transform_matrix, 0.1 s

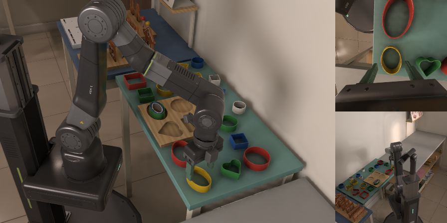R 480 -89 58, -1 0 -100, 69 73 0, 72. Base. Camera 480 -819 877, -11 76 -64, 98 18 4
matrix: -0.726 0.688 -0.006 0.480 0.688 0.726 0.001 -0.089 0.005 -0.003 -1.000 0.058; gripper: 0.072
base: 0.000 0.000 0.000

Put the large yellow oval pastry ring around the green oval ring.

matrix: -0.725 0.688 -0.005 0.480 0.688 0.725 0.000 -0.089 0.003 -0.003 -1.000 0.058
